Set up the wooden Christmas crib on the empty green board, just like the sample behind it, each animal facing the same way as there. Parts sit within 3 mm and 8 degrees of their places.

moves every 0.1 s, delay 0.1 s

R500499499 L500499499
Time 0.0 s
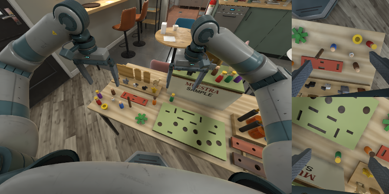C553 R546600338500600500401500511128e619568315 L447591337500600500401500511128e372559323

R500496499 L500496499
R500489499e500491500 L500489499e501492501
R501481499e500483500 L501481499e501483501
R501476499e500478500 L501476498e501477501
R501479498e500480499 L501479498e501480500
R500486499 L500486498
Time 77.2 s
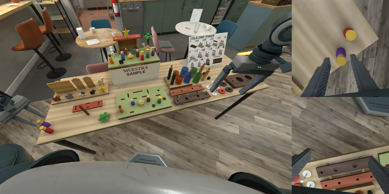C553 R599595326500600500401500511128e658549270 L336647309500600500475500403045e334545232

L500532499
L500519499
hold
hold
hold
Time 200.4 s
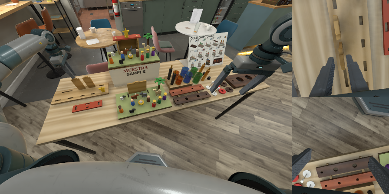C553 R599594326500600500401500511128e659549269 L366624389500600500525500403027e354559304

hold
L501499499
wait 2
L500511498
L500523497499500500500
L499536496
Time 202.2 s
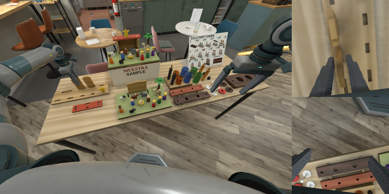C553 R599594326500600500401500511128e659549269 L366641388500600499525499403011e355565304

hold
L500491499
L501477499
L505462497501503500500
L514450492501509500500
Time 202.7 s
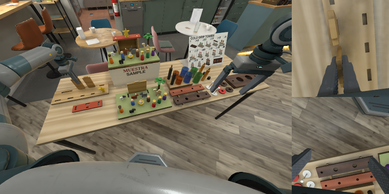C553 R599594326500600500401500511128e659549269 L366638388500600499525499403010e355563303

L526450486500515500500
L537457480500520500500
L547469475499523500500
L552479472499525500500
L555485471499526500500e499494499
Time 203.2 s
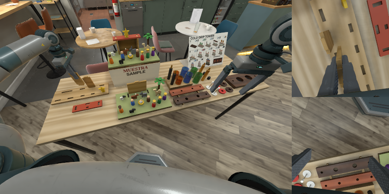C553 R599594326500600500401500511128e658549270 L379621382500600501502501400010e352559300

L557488471500526500500
L558490471500526500500
L559491471499526499500
L560492473499526499500
L560492476499526499500
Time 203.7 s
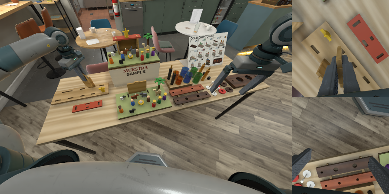C553 R599594326500600500401500511128e658549270 L401617371499600501466501406010e353557302

L561492479499525499500
L562491482499525500500
L563490486500525500500e525498531
L563490490500526500500e532497536
L563491495500526499500e534497536
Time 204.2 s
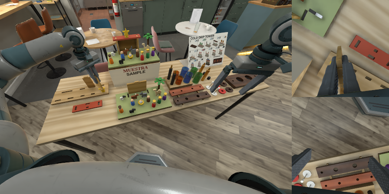C553 R599594326500600500401500511128e658549270 L426614364499600501435500424010e361557313

L563491500500526499500
L563494504500526499500
L563498507500525500500
L559508507500525500500
L552522507500525500500
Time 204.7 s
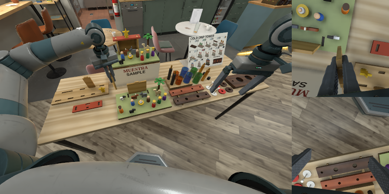C553 R599595326500600500401500511128e658549269 L452612365500600500412500452010e379558328

L539538505500522499500
L523550503501515499500
L510552501
L503546499
L500532499
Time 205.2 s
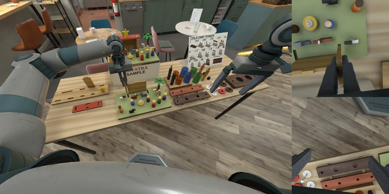C553 R599595326500600500401500511128e658549269 L464629367500600500404500474010e386568332

hold
L499507499500500500500
hold
hold
hold
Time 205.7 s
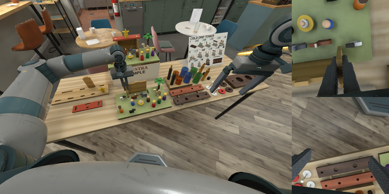C553 R599595326500600500401500511128e658549269 L464635367500600500403500474010e386570331

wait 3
L499499499
hold
hold
L499500499
L500502499
L500505500500501500500
L500506500
L500506500
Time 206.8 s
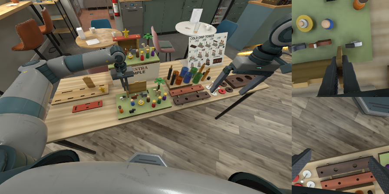C553 R599595326500600500401500511128e658549269 L464637367500600500403500475010e386571331

L500505499500500500500
L500504499
L499504499
L499504499
L499504499
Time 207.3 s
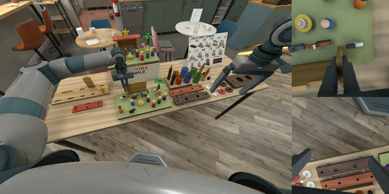C553 R599595326500600500401500511128e658549269 L464639367500600500403500475010e387572331

L499503499
L499503499
L500503499
hold
L500501499
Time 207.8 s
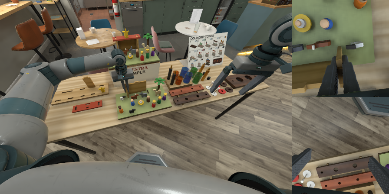C553 R599595326500600500401500511128e658549269 L464640367500600500403500475010e387573331

hold
hold
L499500499500500500514
L499500499500500500511
hold
hold
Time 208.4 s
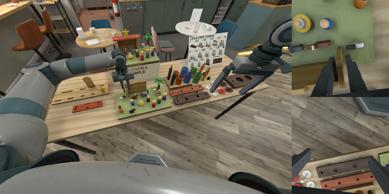C553 R599595326500600500401500511128e658549269 L464641367500600500403500475021e387573331

L499493499
L500481499
L499464500
L498448500e499470505
L493442501500497500500e496467503
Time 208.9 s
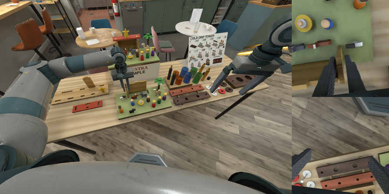C553 R599595326500600500401500511128e658549269 L464634367500600500403500475021e386568332

L485447503500490500500
L476458507500483500500
L467471510500478500500
L461483512499477500506
L457492513500476500500
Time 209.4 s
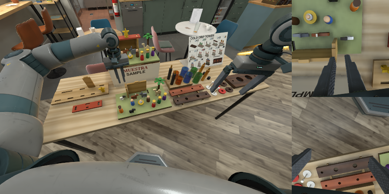C553 R599594326500600500401500511128e658549269 L456616370500600500410500457021e380559329

L456497514500476500500
L456500514500476500500
L456502514500476500500
L456504514500475500500
L456504514500475500500
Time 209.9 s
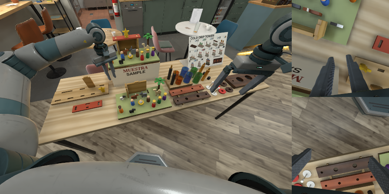C553 R599594326500600500401500511128e658549269 L439615375501600500429500430027e372559322

L456504514500476501500
L455504514500476501500
L456504514500476501500
L456504514501476500500
L456504514501476500500
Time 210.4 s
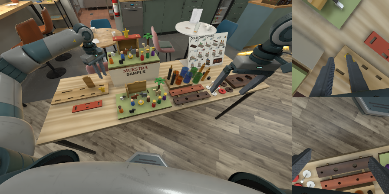C553 R599594326500600500401500511128e658549269 L421617382500600499457499410027e366559317

L456504514501476500500
L456503514500475500500
L456503514500475500500
L456504514500475501500
L456505514501476501500e496498496
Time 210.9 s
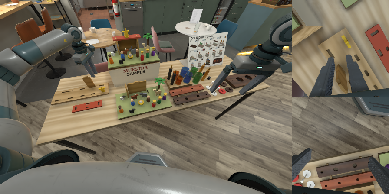C553 R599594326500600500401500511128e658549269 L404619388501600499491499400027e362560313

L457506514501476501500
L460508513501478501500
L467510510500482500500
L476510507500487500500
hold
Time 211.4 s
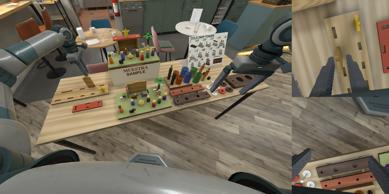C553 R599594326500600500401500511128e658549269 L388622393501600499521499402027e361560312

L494503501
L498500499501499501500
hold
L500499499
L500501499
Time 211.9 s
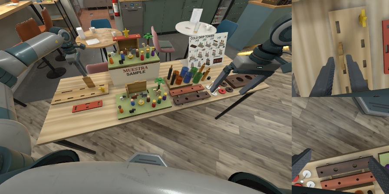C553 R599594326500600500401500511128e658549269 L385624394500600500526500403027e361560312

L500510498
L500522497
L500534497
L500540498
L500537498
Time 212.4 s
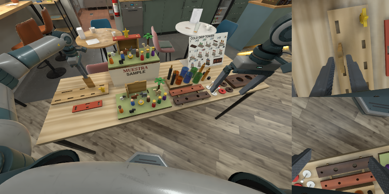C553 R599594326500600500401500511128e658549269 L385631394500600500526500403027e361564312

L501530499
L501518499
hold
hold
hold
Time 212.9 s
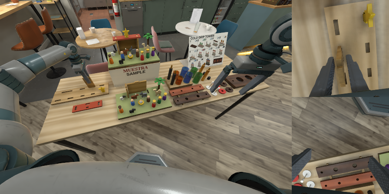C553 R599594326500600500401500511128e658549269 L385641393500600500526500403027e362567311

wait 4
L501498499
hold
hold
L501499499500499500473
hold
hold
L500499499500500500500
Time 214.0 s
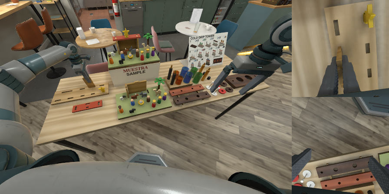C553 R599594326500600500401500511128e658549269 L385641393500600500526500404010e362567311

L500493499
L501479498
L507463496500503500500
L517450490500510500500
L530447483500517500500
L543452477500522500500
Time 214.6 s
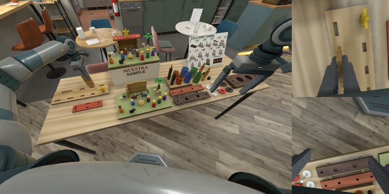C553 R599594326500600500401500511128e659549269 L389630392500600500521500402010e360562311

L554460472500524500500
L561469470499524500500e506488508
L565473471499525500500
L567477473499525500500
L568477477499525500500
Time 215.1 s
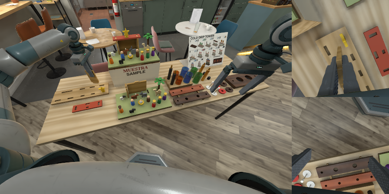C553 R599594326500600500401500511128e658549270 L411615382499600501488501401010e362557313

L570478481499525499500
L571477486499525499500
L571477489499525500500
L572477493500525500500
L572477496500525500500e548488536
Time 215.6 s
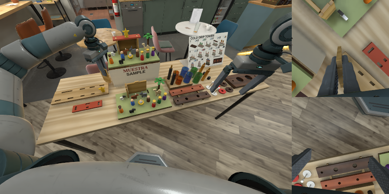C553 R599594326500600500401500511128e658549269 L439607375500600500454500411010e375554325

L572478498500525499500e550476533
L571478500500525499500e554474532
L571477501500525500500e558475530
L571477501500525500500
L571478502500525500500e561480524
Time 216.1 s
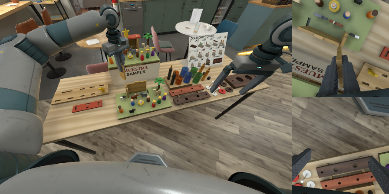C553 R599594326500600500401500511128e658549269 L468598375500600500426500433010e396545338

L572479502501525499500e562474520
L571486502501524499500e563478517
L568499501501524499500
L558519501500522499500
L539542501500517500500
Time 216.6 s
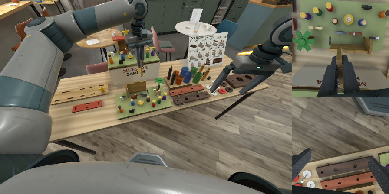C553 R599595326500600500401500511128e658549269 L497593377500600500408500462010e421539345

L521559500501511500500
L507569499
L501571499501502499500
L499569499
L499562499
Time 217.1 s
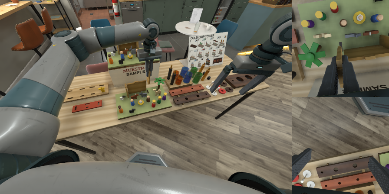C553 R598594326500600500401500511128e658549269 L505617377499600500403500474010e425554347

L499549499
L499534499
L499518499
hold
L499502499
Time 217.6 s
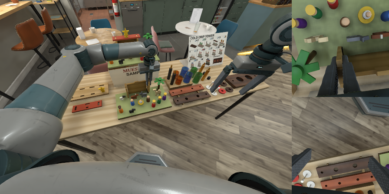C553 R599594326500600500401500511128e658549269 L505634377500600500403500474010e425562346

hold
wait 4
L498499499
hold
hold
L498500499
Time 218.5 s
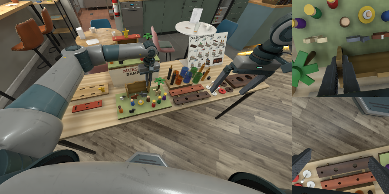C553 R599594326500600500401500511128e658549269 L504635377500600500403500474010e425563346

L497502499
L497504500500501500500
L497505500
L498505500
L499504499
L499504499
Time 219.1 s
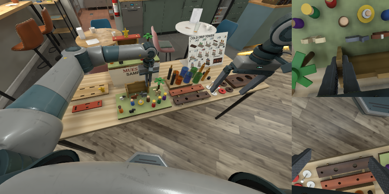C553 R599594326500600500401500511128e658549269 L504637377500600500403500475010e424564346

L499505499
L499506499
L499508499
L499499500
L499499499
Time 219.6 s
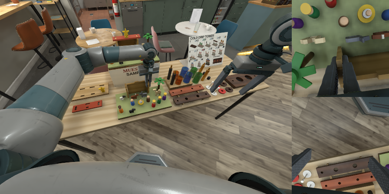C553 R599594326500600500401500511128e658549270 L504637378500600500403500475010e425564346

hold
hold
hold
hold
hold
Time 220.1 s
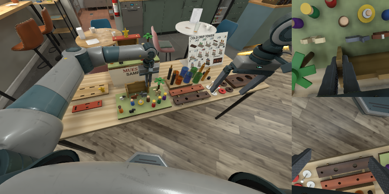C553 R599594326500600500401500511128e658549269 L504637377500600500403500475010e424564346

hold
L499498499
L499497499500500499500
hold
L499498499
L499500498
L498501498
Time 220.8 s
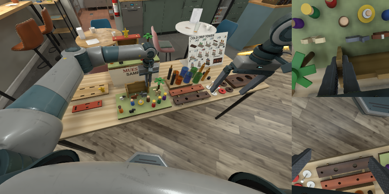C553 R599594326500600500401500511128e658549269 L504637377501600500403501475010e424564346

L498502499
L499501499
L500500499
L501501499
L501501500
hold
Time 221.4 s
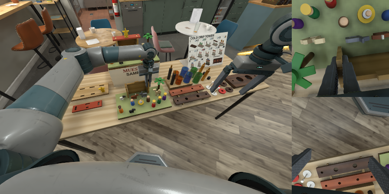C553 R599594326500600500401500511128e658549269 L504637377500600500403500475010e424564346

L500501500
L499501500500500499500
L498501499
hold
L499502499500500499500
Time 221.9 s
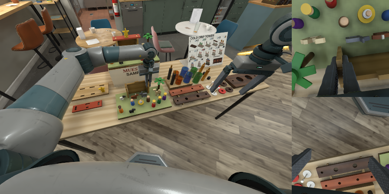C553 R599594326500600500401500511128e658549270 L504637377500600500403500475010e424564346

L500504499
L500506499
L500508499
L499499500500500500500
L499499499
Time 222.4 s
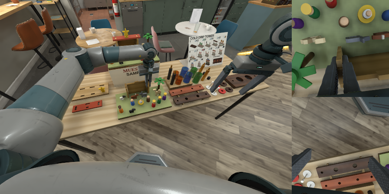C553 R599594326500600500401500511128e658549270 L504637378500600500403500474010e425564346

L499499499500500499500
hold
hold
L499499499
hold
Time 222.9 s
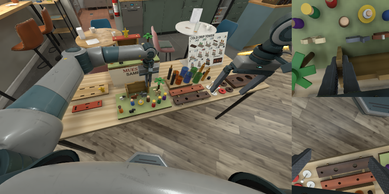C553 R599594326500600500401500511128e658549269 L504637377501600500403501474010e424564346

L499498499
L499497499
L498497499
L497499499
hold
L498501499
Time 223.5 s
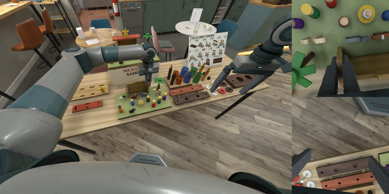C553 R599594326500600500401500511128e658549269 L503637377501600500403501474010e423564346

L500500498
L501500498
L502500499
hold
L500500501
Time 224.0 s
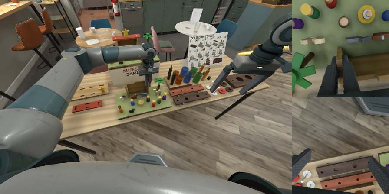C553 R599594326500600500401500511128e658549269 L504637377500600500403500474010e424564346

L498500501
L497499500
L497499498
L498499498
L499500498
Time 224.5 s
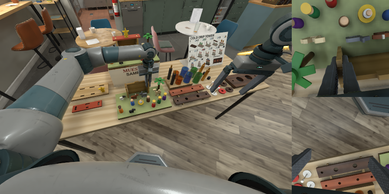C553 R599594326500600500401500511128e658549269 L504637377501600500403501474010e423564346

L500502499
L500504499
L499505499
L499505499
hold
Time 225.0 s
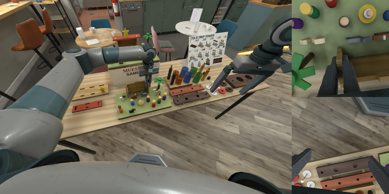C553 R599594326500600500401500511128e658549269 L504639377501600500403501474010e424565346

L499501499
hold
hold
hold
L499500499500500500515
L499500499500500500511
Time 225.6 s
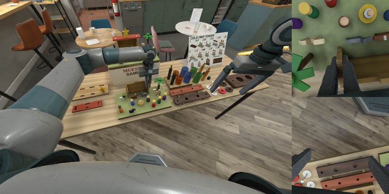C553 R599594326500600500401500511128e658549269 L504640377501600500403501474025e424566346

L499499499
L499488499
L499473499
L499454499
L497441499
